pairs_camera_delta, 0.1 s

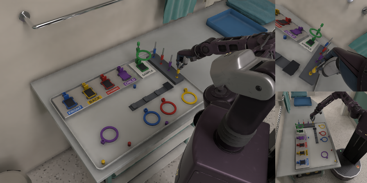R 202 -121 1215, -18 70 69, -61 -63 48, 0, tips 12 31 104, 14 45 106, 5 37 61, -8 34 54, -18 33 48. Base. Camera 1684, 7 -65 -76

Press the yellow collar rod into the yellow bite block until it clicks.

position x=+0 y=-3 z=-4 thumb thumb_x=+0 thumb_y=+4 thumb_z=-1 index index_x=+1 index_y=-4 index_z=-1 middle middle_x=+0 middle_y=+0 middle_z=-1 ring ring_x=+0 ring_y=+0 ring_z=-1 little little_x=+0 little_y=+0 little_z=+0 | base forward=+0 left=+0 turn_left=+0.0
